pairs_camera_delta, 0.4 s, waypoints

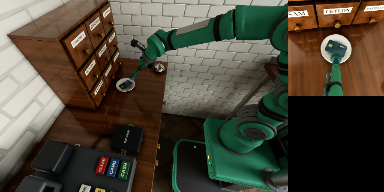R -73 -110 793, -44 34 83, 22 -85 47, 40. Camera 634, -2 -64 -76

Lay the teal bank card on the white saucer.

position x=+1 y=+0 z=-1 rotation rx=+0.2 ry=-0.4 rz=+0.3
